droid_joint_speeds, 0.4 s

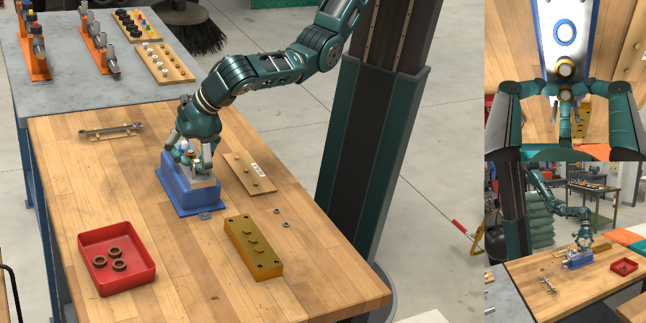R joints 10 31 68 -32 -74 -126, 576 -147 92, 0 0 -100, -47 88 0, 21, tips 0 -19 135, 17 10 136, -16 9 135. Torso joints 837. Base. Camera 1417 469 807, -72 -43 -55, -56 82 9

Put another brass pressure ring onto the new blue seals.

[0.00, 0.00, 0.00, 0.00, 0.00, 0.00, 0.88, 0.000, -0.017, 0.007, 0.016, 0.023, 0.016, -0.010, 0.013, 0.010, 0.000, 0.000, 0.000, 0.000]
